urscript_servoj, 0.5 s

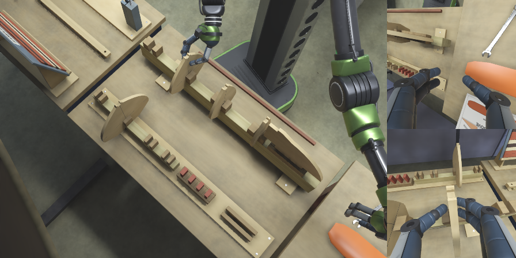R joints -46 -17 120 12 -47 101, 427 66 234, 76 10 -64, 18 -98 6, 14, tips 0 -16 144, 12 15 146, -12 15 146. L joints 71 51 44 -11 -85 -141, 300 816 261, 11 -41 -91, -32 85 -42, 41, tips 0 29 146, 12 -29 147, -12 -29 147. Torso joints 725. Base. Camera 783 665 1424, -18 -29 -94, -84 54 -1
servoj([-0.8004, -0.2908, 2.1028, 0.2126, -0.8189, 1.7694]) # right
rq_move(228) # right
set_thumb([0.000, -0.016, 0.144]) # right
set_index([0.012, 0.015, 0.146]) # right
set_middle([-0.012, 0.015, 0.146]) # right
servoj([1.2371, 0.8948, 0.7683, -0.1940, -1.4778, -2.4683]) # left
rq_move(172) # left
set_thumb([0.000, 0.029, 0.146]) # left
set_index([0.012, -0.029, 0.147]) # left
set_middle([-0.012, -0.029, 0.147]) # left
set_torso([0.725])
set_base([0.000, 0.000, 0.0000])

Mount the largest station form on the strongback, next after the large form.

servoj([-0.7423, -0.2214, 2.2280, 0.2797, -1.0428, 1.7335]) # right
rq_move(180) # right
set_thumb([0.000, -0.028, 0.145]) # right
set_index([0.012, 0.027, 0.146]) # right
set_middle([-0.012, 0.027, 0.146]) # right
servoj([1.2364, 0.8983, 0.7596, -0.1946, -1.4737, -2.4668]) # left
set_thumb([0.000, 0.030, 0.146]) # left
set_index([0.012, -0.028, 0.147]) # left
set_middle([-0.012, -0.028, 0.147]) # left
set_base([0.000, 0.000, -0.0006])
